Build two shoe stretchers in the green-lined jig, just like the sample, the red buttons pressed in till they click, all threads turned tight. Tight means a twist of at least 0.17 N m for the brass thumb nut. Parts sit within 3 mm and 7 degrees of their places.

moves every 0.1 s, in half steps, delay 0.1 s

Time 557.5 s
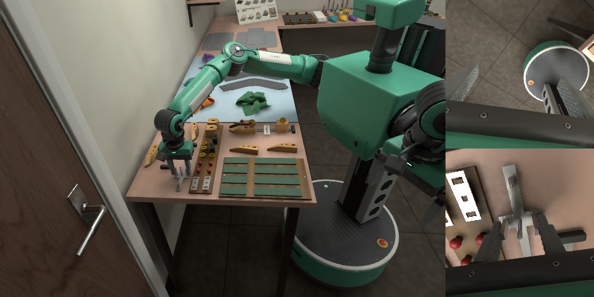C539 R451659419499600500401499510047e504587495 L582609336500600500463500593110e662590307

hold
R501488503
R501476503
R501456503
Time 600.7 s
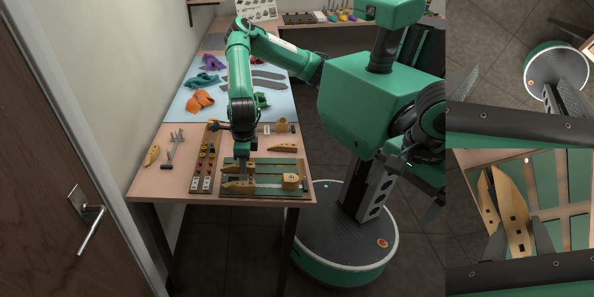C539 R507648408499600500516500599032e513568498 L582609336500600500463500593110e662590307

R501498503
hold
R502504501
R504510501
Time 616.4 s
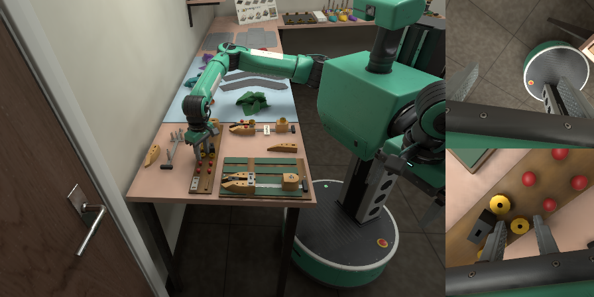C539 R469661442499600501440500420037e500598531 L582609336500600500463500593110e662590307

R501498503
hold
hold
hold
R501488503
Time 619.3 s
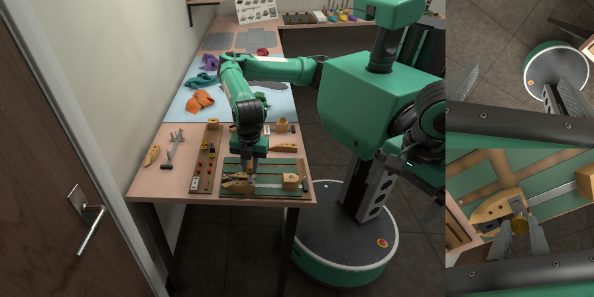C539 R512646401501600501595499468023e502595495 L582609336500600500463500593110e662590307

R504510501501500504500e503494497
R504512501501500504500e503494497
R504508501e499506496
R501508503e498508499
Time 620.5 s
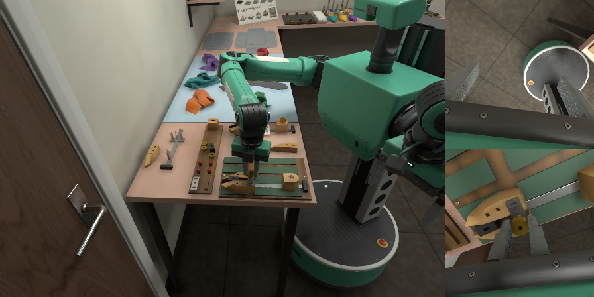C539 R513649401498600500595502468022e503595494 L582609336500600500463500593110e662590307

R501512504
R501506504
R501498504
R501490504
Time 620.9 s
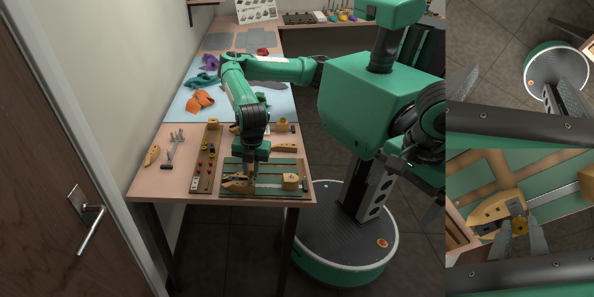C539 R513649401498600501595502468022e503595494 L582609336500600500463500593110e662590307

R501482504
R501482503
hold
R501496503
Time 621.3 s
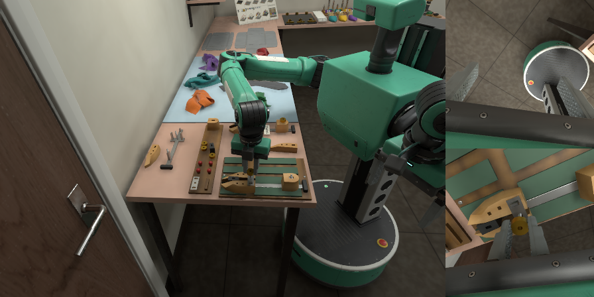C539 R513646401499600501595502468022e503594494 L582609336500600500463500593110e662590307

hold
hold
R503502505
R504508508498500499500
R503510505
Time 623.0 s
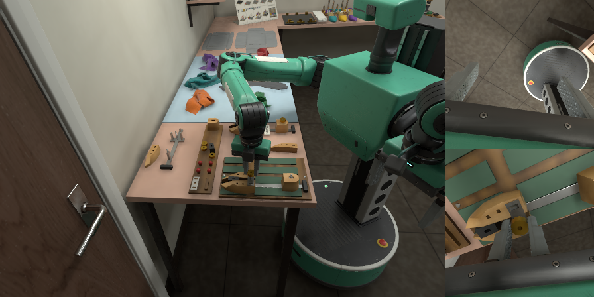C539 R513649402499600500595501468022e502595495 L582609336500600500463500593110e662590307

R501482503
R501482503
R501488503
hold
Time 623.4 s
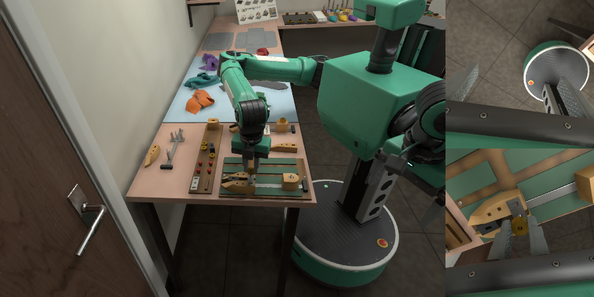C539 R513646402499600500595501468022e503594495 L582609336500600500463500593110e662590307

hold
hold
R499504502
R500510500
R500512500
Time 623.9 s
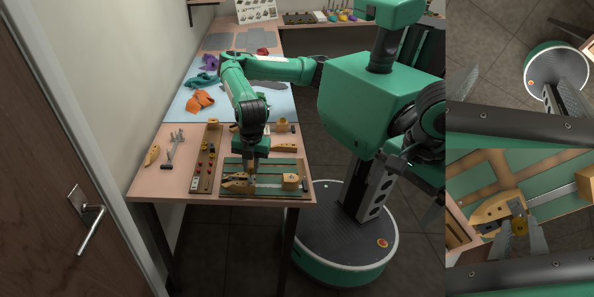C539 R513647401499600500595501468022e502594495 L582609336500600500463500593110e662590307

R502510501
R501510503
R501510503
R501510503
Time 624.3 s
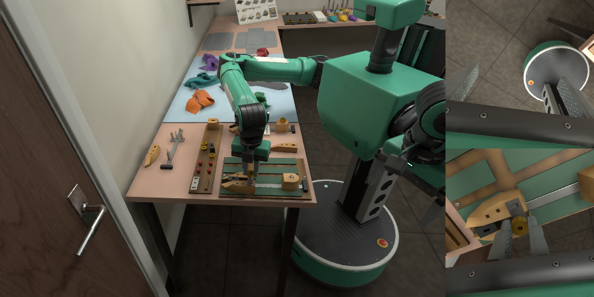C539 R513649401499600500595501468022e502596495 L582609336500600500463500593110e662590307

R501508503
R501504503
hold
R501500503
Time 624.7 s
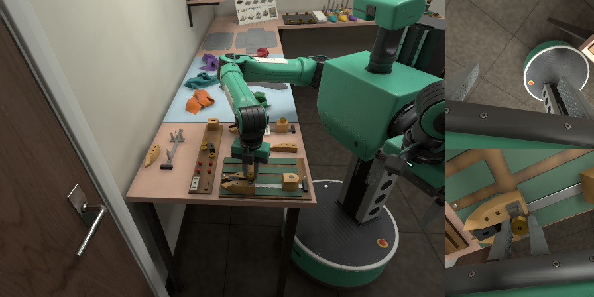C539 R513651401499600500595501468022e502597495 L582609336500600500463500593110e662590307

hold
R501500503500506500500
R501502503500530500500
R502502501500562500500e504488493
R502502501502590501500
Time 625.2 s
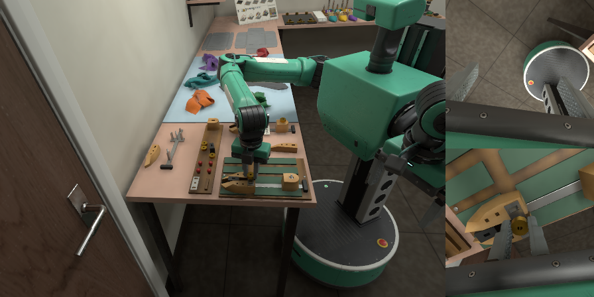C539 R513651401499600500591501459022e502597495 L582609336500600500463500593110e662590307

R502502501500610500500
R502502501500618500500
R502502501500620500500e507480492
R502502501500620500500
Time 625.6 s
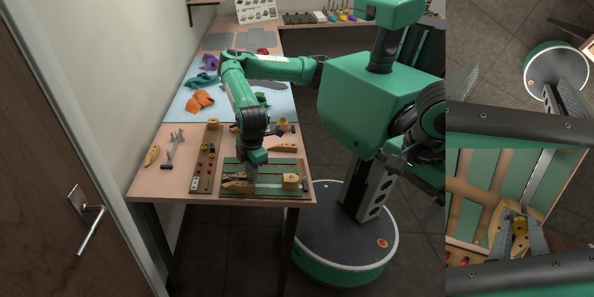C539 R513651401498600501537501407022e503593494 L582609336500600500463500593110e662590307

R502502501500620500500
R502502501500620500500e509478492
R502502501500620500500
R502504501500620500500
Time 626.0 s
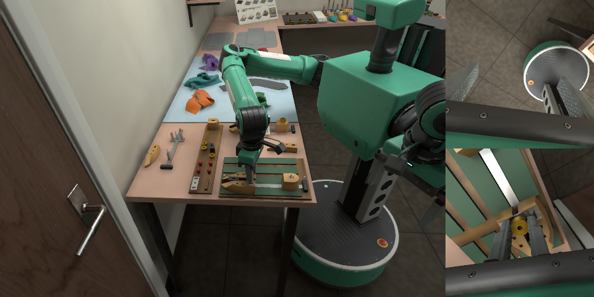C539 R513651401498600501451500413022e505587494 L582609336500600500463500593110e662590307

R502504501500620500500
R502504501500620500500e513474492
R502504501500620500500
R503504503500620500500
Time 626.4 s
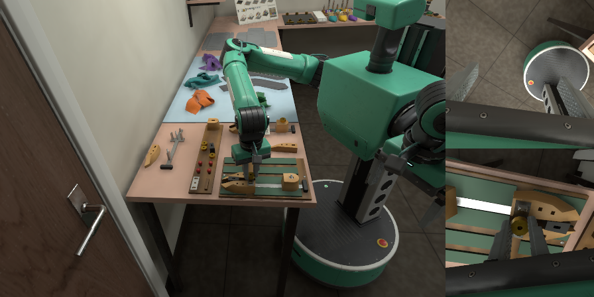C539 R512651401499600502401499484022e507582493 L582609336500600500463500593110e662590307

R503504503500620500500
R503504503500620500500e516470488
R505504504500622500500
R506506502502620501500
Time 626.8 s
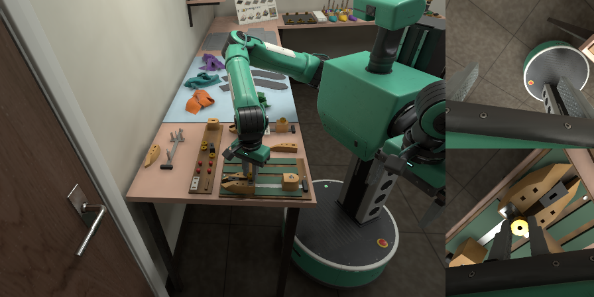C539 R512651401499600501426499568022e510576492 L582609336500600500463500593110e662590307

R506506502502618501500
R508506502500620500500e524466484
R508506502500620500500e528462484
R508506502502620501500e529464480
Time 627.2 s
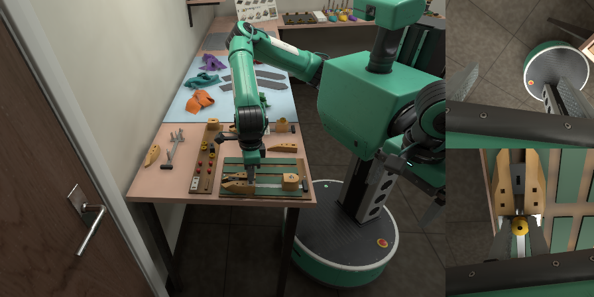C539 R512651401499600501507499600022e515568490 L581609336500600500463500593110e662590307

R508508502501616498500e530468478
R508508502501600498500e527474479
R508508500501578498500
R508508500501546498500
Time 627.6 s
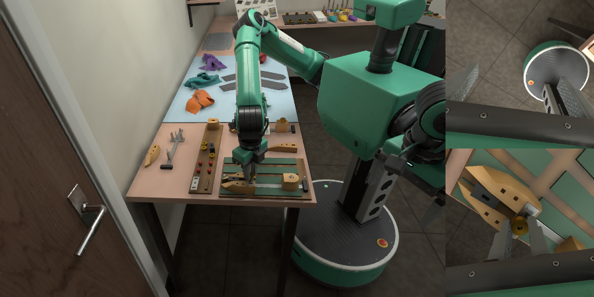C539 R512651401499600500579501561022e521559487 L582609336500600500463500593110e662590307

hold
hold
hold
R508508500501500498510
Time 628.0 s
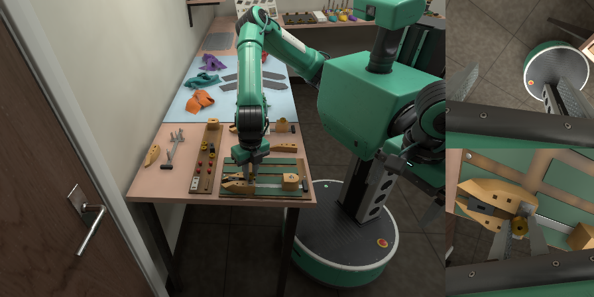C539 R512651401499600500590501544022e523558486 L582609336500600500463500593110e662590307

hold
hold
hold
R499492504500482500500
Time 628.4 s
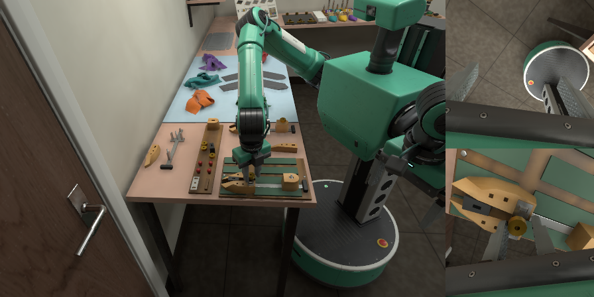C539 R513652401499600501590500544032e523558486 L582609336500600500463499593110e662590307

R497486503500454500500
R497486503499424502500
R499490502499398502500
R501496503500384500500
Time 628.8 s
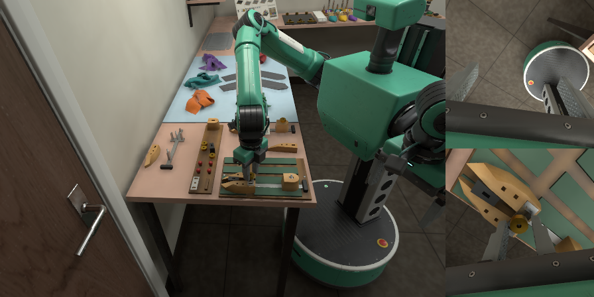C539 R512650401499600501564500577032e520560488 L582609336500600500463500593110e662590307

R499498502500382500500
R499498502498382499500
R502498501498380499500
R501498503500380500500e480534504
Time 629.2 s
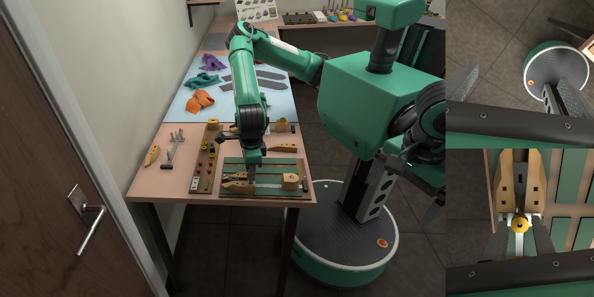C539 R512650401499600501480499598032e514569491 L582609336500600500463500593110e662590307

R501500503500380500500
R501498503500382500500
R501500503500382500500
R501498503500382500500e487530502
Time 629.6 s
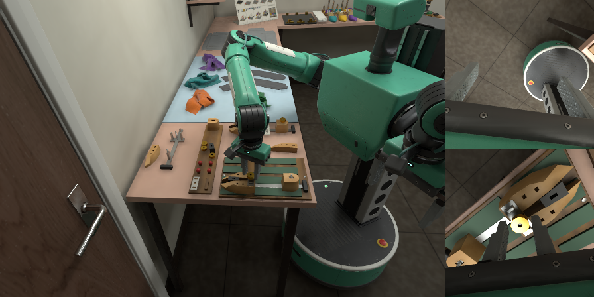C539 R512650401499600501411498545032e509577493 L582609336500600500463500593110e662590307

R501498503500382500500
R501498503500380500500
R501500503501380498500
R501498503501380498500e490528499
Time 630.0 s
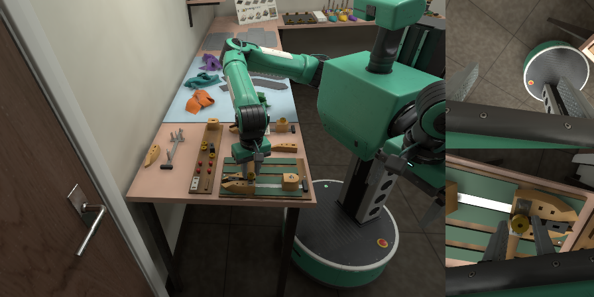C539 R512650401498600501409499458032e506583494 L582609336500600500463500593110e662590307

R501498503500382500500
R501498503500382500500
R501500503500382500500
R499498502500382500500e495522496
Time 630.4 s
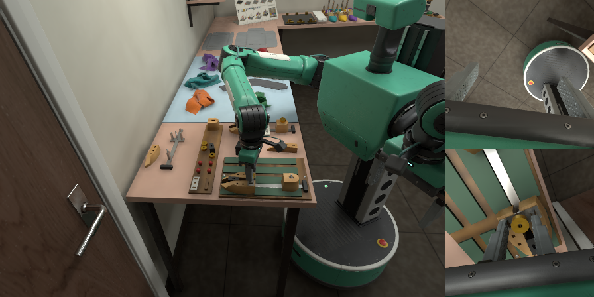C539 R513650401499600501476501403032e504589494 L582609336500600500463500593110e662590307

R501500503500380500500
R501500503501380498500
R501502503501382498500e496518499
R499502502500392500500
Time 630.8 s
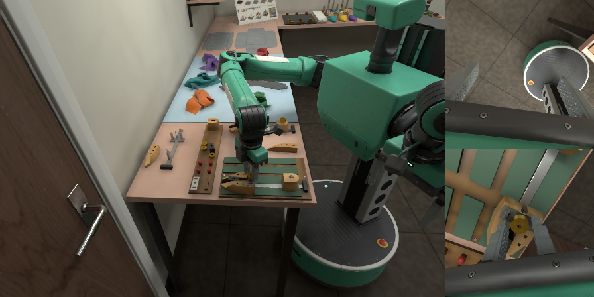C539 R513650401499600501561501421032e503594494 L582609336500600500463500593110e662590307

R501500503500410500500
R501500503500438500468
R501498503500472500500
R501498503
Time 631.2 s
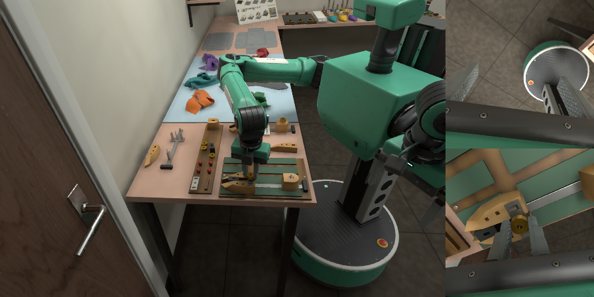C539 R513651401499600501594501467022e502597494 L582609336500600500463500593110e662590307

hold
R501500503499516502500
R501500503499546502500
R501502503500576500500
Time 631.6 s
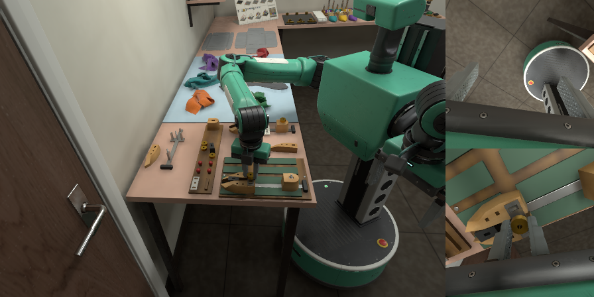C539 R513651401499600501591502459022e502597494 L582609336500600500463500593110e662590307

R501502503500602500500
R501504503500614500500e505482497
R501504503500618500500
R501504503500620500500
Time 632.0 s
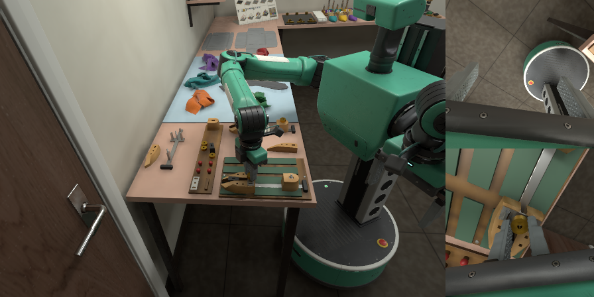C539 R512651401499600501538501407022e503594494 L582609336500600500463500593110e662590307

R501504503500620500500
R501504503500620500500e508478496
R501504503499620502500
R501504503499620502500
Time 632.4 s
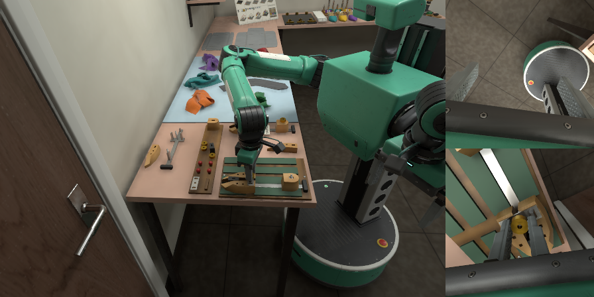C539 R512651401499600501451501413022e504589494 L582609336500600500463500593110e662590307

R501504503500620500500
R501504503500620500500e510476495
R501504503500622500500
R501504503500620500500
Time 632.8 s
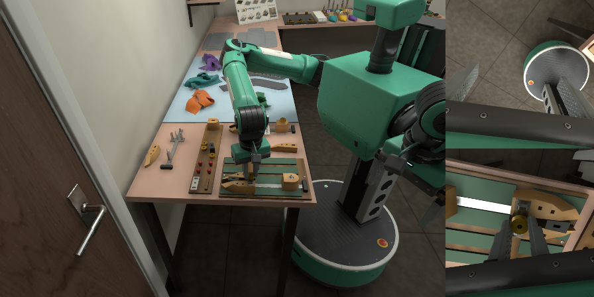C539 R512651401499600501401499485022e506584494 L582609336500600500463500593110e662590307

R501504503499620502500
R501504503499620502500e516468490
R501504503500620500500
R501504503502620501500
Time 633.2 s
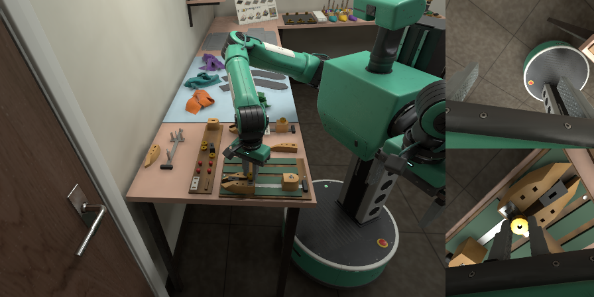C539 R512651401499600501426499568022e509577493 L582609336500600500463500593110e662590307

R501504503502620501500
R501504503500620500500e524464484
R503504503500620500500
R503504503502620501500
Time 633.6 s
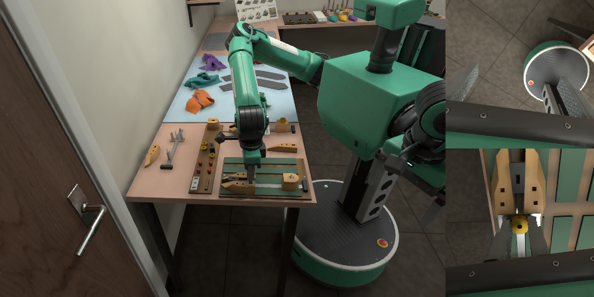C539 R512651401499600501507500600022e513570491 L582609336500600500463500593110e662590307

R503504503502620501500
R503504503502610501500
R503504503502592501500
R503504503500562500500
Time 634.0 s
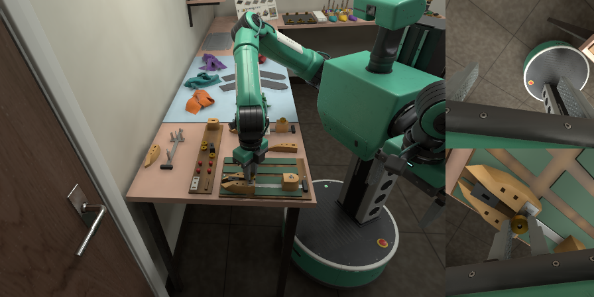C539 R512651401499600501579501561022e519562488 L582609336500600500463500593110e662590307

R503504503500528500500
hold
hold
R503504503500500500510
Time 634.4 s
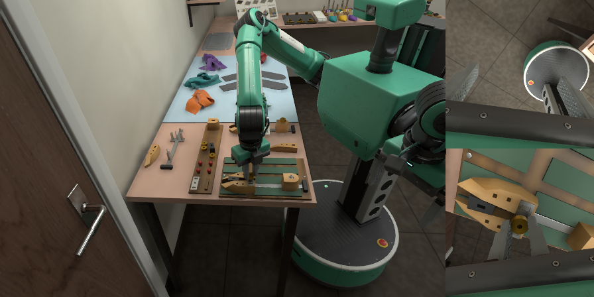C539 R512651401498600501590501544022e521559487 L582609336500600500463500593110e662590307

hold
R501502503
hold
R501496503500494500500
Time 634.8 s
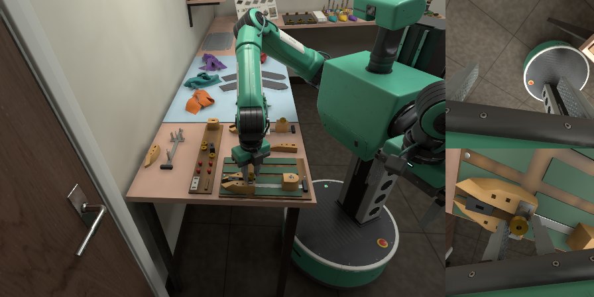C539 R512652401499600501590501544032e521560487 L582609336500600500463500593110e662590307

R499492502500470500500
R499488502500438500500
R501490503498410499500
R501496503501392498500
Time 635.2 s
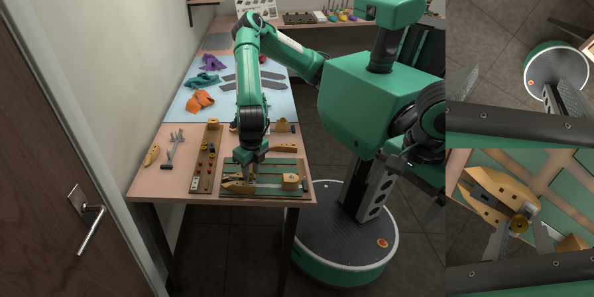C539 R512650401499600501571500571032e520561488 L582609336500600500463500593110e662590307

R501500503500382500500e472538508
R501498503498380499500
R501498503500382500500
R499500504500382500500
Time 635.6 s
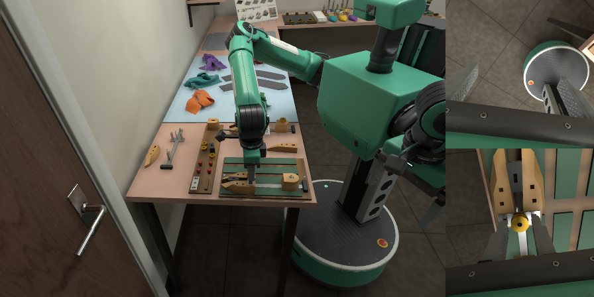C539 R512650401499600501491499600032e514569491 L582609336500600500463500593110e662590307

R501500503500380500500
R501498503500380500500e484534503
R501498503498382499500
R501498503499380497500
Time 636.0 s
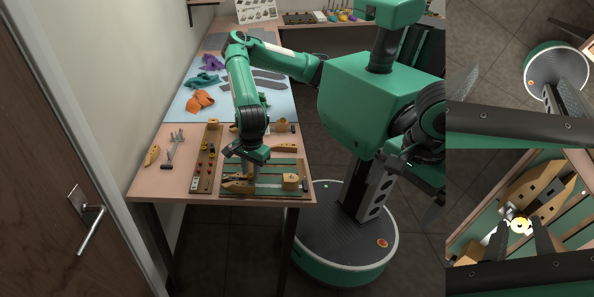C539 R512650401499600501416498555032e509577493 L582609336500600500463500593110e662590307

R501498503500380500500e488530498
R502498501500382500500
R502498501500382500500
R499500502500382500500
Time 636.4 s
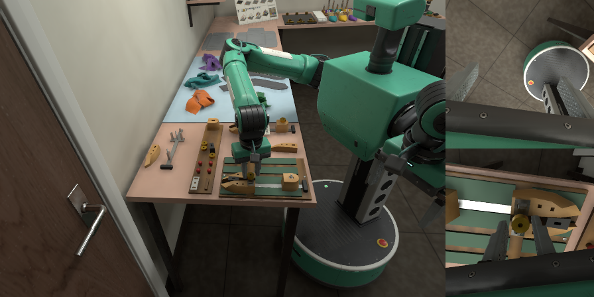C539 R513650401499600501405499469032e506583494 L582609336500600500463500593110e662590307

R501500504500380500500e492524500
R501498503500380500500
R501498503500380500500
R501498503501380498500
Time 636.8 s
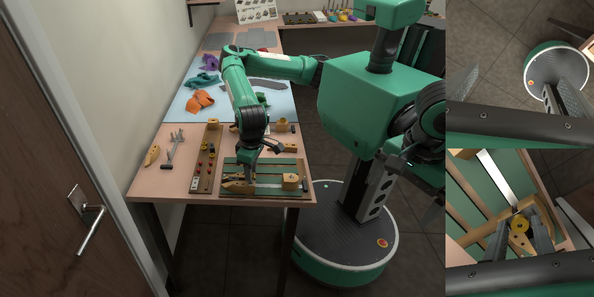C539 R512650401498600501465500406032e504589494 L582609336500600500463500593110e662590307

R501500503501382498500e495522496
R501500503500382500500
R501502503500380500500
R501502503500382500500
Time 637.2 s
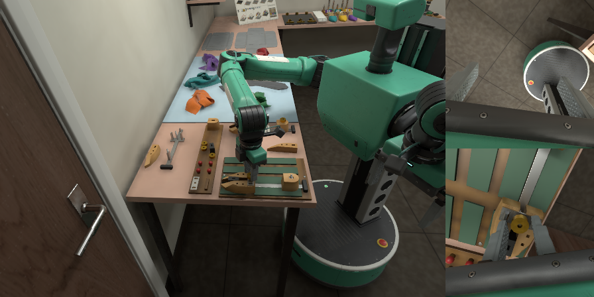C539 R513650401499600501552502414032e503594494 L582609336500600500463500593110e662590307

R501502503500400500500
R501500503500424500468e499508496
R502498501500456500500
R502498501500484500500
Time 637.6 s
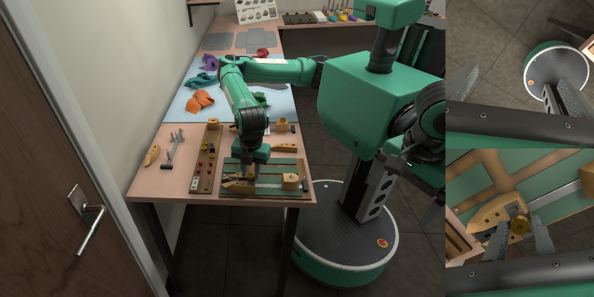C539 R513651401499600501594501465032e502598494 L582609336500600500463500593110e662590307

hold
hold
hold
R501498503500506500500
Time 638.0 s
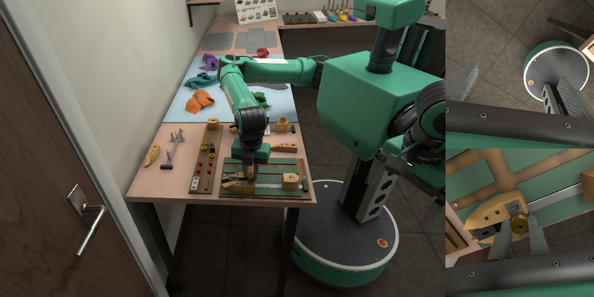C539 R513651401499600501595501468022e502598494 L582609336500600500463500593110e662590307

R501500503500532500500
R501500503500562500500
R501502503500590500500
R501502503499610502500
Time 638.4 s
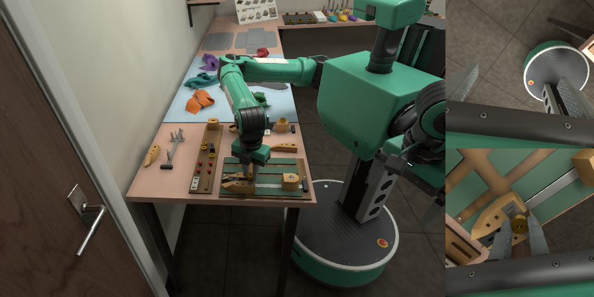C539 R513651401499600501579502439022e502597494 L582609336500600500463500593110e662590307

R501502503499616502500e504482499
R501502503500618500500
R501502503500620500500
R501502503499620502500e507478498
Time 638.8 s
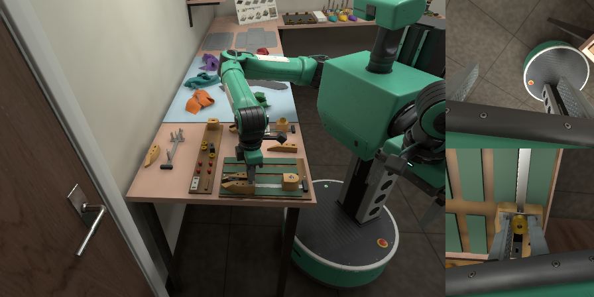C539 R512651401499600501505501400022e503593494 L582609336500600500463500593110e662590307

R501502503499620502500
R501502503499620502500
R501502503500620500500
R501502503500620500500e509474497
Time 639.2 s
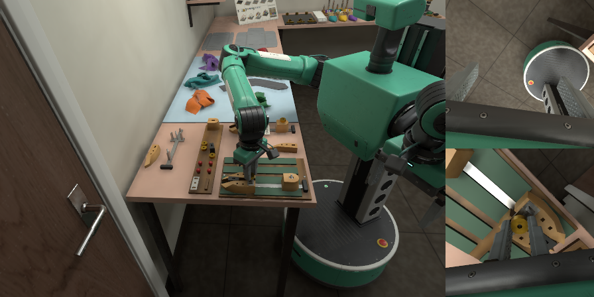C539 R512651401499600501425500434022e504589494 L582609336500600500463500593110e662590307

R501502503499620502500
R501502503499618502500
R501502503499618502500
R501502503499620502500e515468492
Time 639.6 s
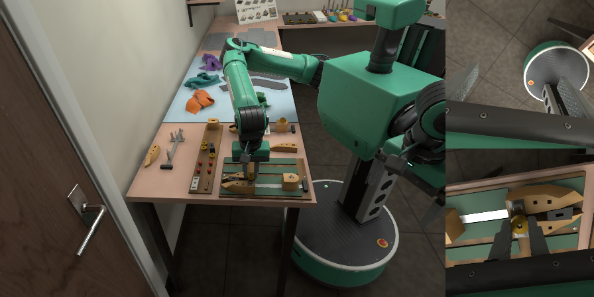C539 R512651401499600501402499518022e506583494 L582609336500600500463500593110e662590307

R501502503500620500500
R501502503500620500500
R501502503502618501500
R501502503502618501500
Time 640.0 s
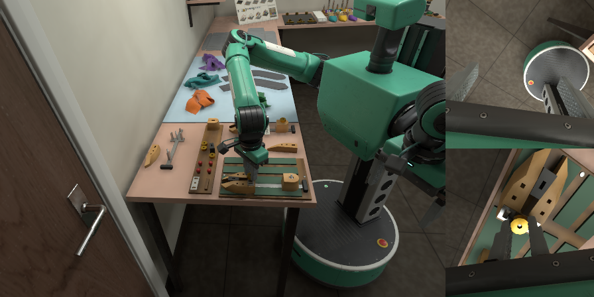C539 R512651401499600501454499589022e509576493 L582609336500600500463500593110e662590307

R501502503502618501500e523464486
R501502503502620501500
R501502503502620501500
R501502503502616501500
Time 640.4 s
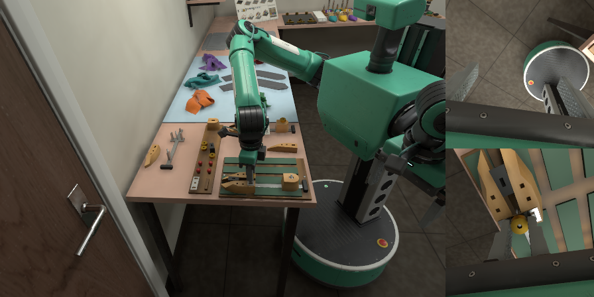C539 R512651401499600501540500592022e514568491 L582609336500600500463500593110e662590307

R501502504502600501500
R501502504502578501500
R501502504502544501500
R501502504502514501500
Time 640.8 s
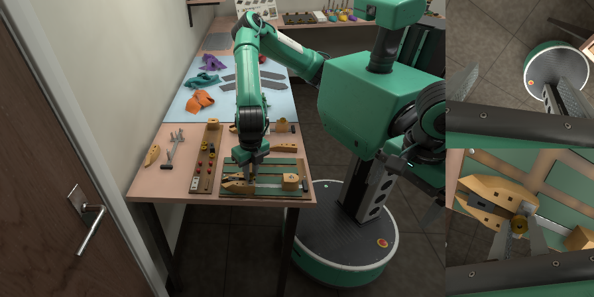C539 R512651401499600501589501546022e519562488 L582609336500600500463500593110e662590307

hold
hold
R501502504500500500510
hold
